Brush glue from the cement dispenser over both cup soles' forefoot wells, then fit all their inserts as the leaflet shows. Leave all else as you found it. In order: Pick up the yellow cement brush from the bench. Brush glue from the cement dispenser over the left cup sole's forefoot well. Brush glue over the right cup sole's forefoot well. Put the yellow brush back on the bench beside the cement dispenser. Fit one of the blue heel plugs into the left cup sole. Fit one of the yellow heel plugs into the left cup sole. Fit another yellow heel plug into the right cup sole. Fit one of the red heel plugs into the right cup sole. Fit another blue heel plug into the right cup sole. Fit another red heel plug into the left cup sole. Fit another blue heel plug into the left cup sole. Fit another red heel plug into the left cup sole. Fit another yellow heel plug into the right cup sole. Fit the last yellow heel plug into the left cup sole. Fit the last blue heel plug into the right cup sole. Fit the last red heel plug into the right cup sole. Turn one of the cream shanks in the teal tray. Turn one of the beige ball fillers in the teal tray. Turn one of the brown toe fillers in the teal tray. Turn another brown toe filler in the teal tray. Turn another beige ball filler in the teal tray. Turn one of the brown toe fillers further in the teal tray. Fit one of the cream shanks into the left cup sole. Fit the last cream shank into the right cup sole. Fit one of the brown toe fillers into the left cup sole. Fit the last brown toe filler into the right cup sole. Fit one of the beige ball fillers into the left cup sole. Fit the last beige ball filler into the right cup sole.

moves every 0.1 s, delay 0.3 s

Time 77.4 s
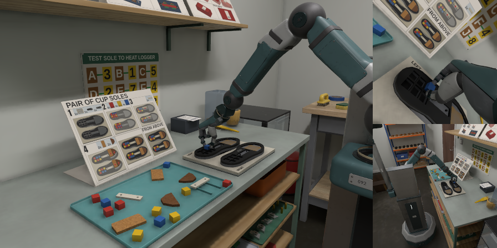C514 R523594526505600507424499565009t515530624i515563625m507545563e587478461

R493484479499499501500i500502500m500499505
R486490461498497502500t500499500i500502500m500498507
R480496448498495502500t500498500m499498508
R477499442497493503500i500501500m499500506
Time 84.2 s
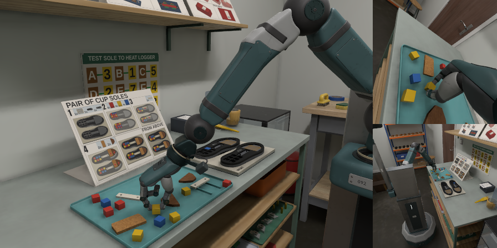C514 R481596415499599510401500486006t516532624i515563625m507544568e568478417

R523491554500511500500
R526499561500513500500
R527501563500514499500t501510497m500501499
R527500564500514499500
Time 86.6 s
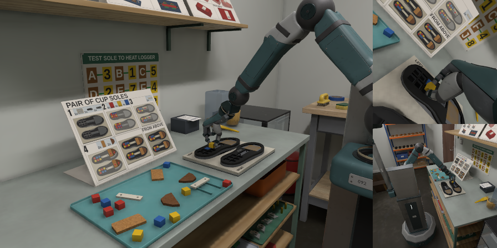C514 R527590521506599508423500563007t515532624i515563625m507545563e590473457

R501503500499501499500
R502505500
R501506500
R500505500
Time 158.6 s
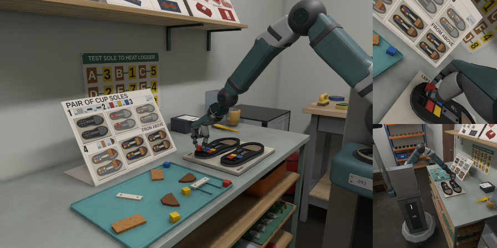C514 R514591516499600501426499567007t515531624i516562625m506545564e585476456

R500507500
R500505500
hold
hold
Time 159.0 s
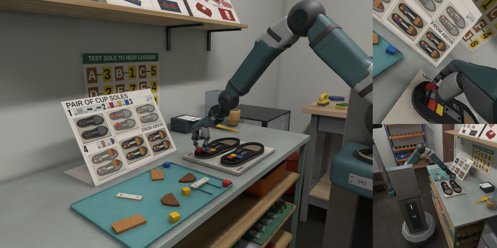C514 R514593516498600501427498568007t515531624i516562625m506545564e584477457

hold
hold
Rt501506499i501494499
R500500500499500500500t500501500i500499500
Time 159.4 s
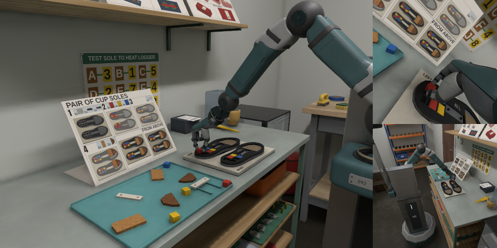C514 R514594515498600501427498568007t515531624i516562625m506545564e584478457

Rt500498500i500502500
R500498500t500496500i500504500
R500490500500500500500t500494500i500506500m500500502
R499482495500499500500m500499505
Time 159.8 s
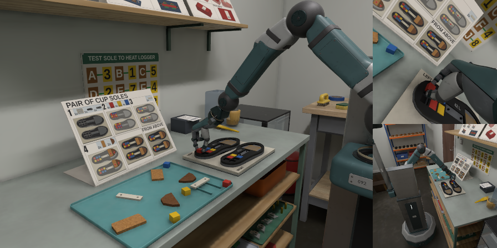C514 R514594515498600500427499568008t515530625i516563626m506545563e584478457

R495484476502493499500t500497500m500500506
R490490454504485498500i499500500m500500506
R487497439506481497500m500500502
R486500433506479497500m500500502
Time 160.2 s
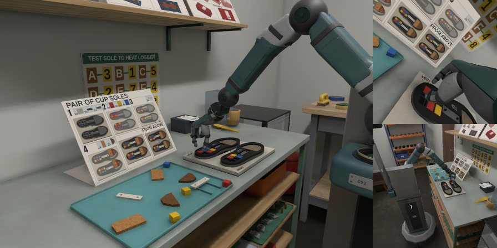C514 R514589514498600501426498567016t515525624i516569626m506544567e585476456

R486501431506478497500i500500499m500500502
R486501430507477497500
R485501430507476498500m500500502
R485502429507476499500m500500502
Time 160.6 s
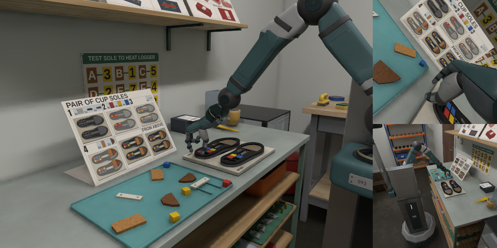C514 R509587490501600509410497544017t515524624i515569626m507544571e586470445

R485502428506476499500
R486502428506476499500
R486502428507476500500
R486502428507476500500
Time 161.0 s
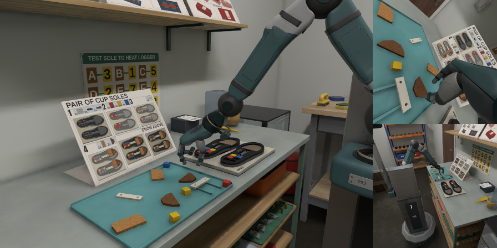C514 R504588462499598520401496511017t515524624i515569625m507544573e585467435

R486502428507476500500
R487502429507476501500
R488502434506478502500
R490503442505482501500
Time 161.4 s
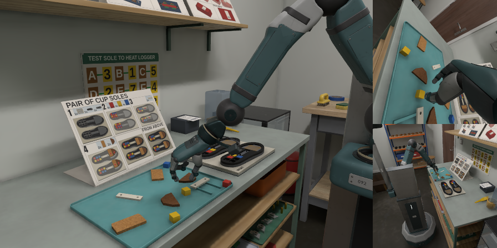C514 R498588434491595529403498476017t515524624i515569625m507544574e583467424

R494507460503488501500
R497510478501494501500
R499508491
R499503496500499500500
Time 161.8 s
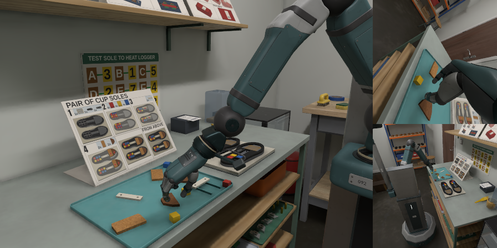C514 R493589411480592533414500449017t515524624i515569625m507544574e580468415

hold
hold
hold
hold
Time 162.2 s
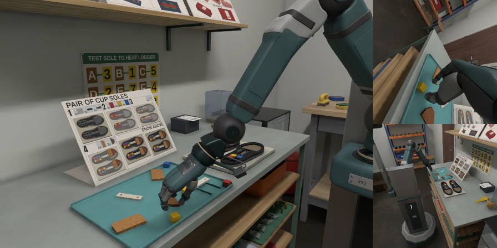C514 R493592407479592533416500446017t515524624i515569625m507544574e577470413

hold
R501507500
R502514500
R502518500
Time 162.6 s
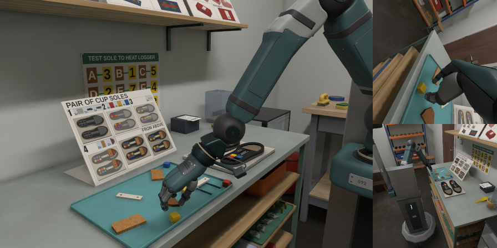C514 R493592407479592533416500446017t515524624i515569625m507544574e577470413

R501516500t500505500i500496500
R500510500
Rt500505500
Rt500504500i500496500
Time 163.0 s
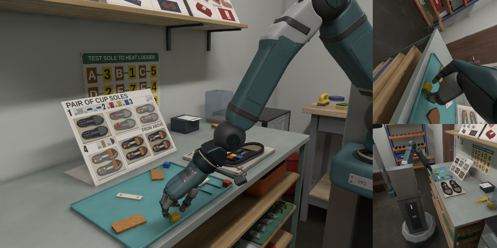C514 R494598407479592533416500446017t515525624i515569625m507544574e574473413

Rt500501500i500500501
Rt500504499i500496499m500500499
Rt501509498i501492498m500500497
Rt501512496i502487496
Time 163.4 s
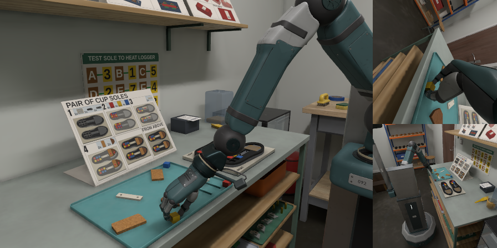C514 R493599407479592533416500446009t515530624i515565625m507544574e573474413

Rt501512497i502489497m500500497
Rm500500497
Rm500500497
R497497502m500500497
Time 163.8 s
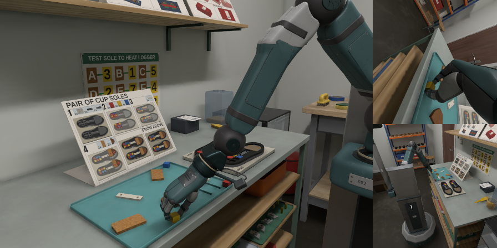C514 R493599407479592533416500446006t515532624i516563625m507544571e573474413

R493496503500501500500m500500497
R493499503498503499500
R495504503495507497500m500500497
R496503503490513495500
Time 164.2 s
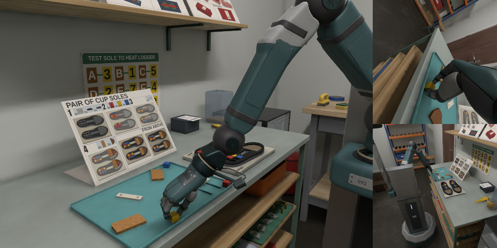C514 R493598407479592533416500446006t515532624i516563625m507544568e573474413

R497501503486519494500
R498500503484522494500m500501498
R499500503484522495500
R499500502487518497500
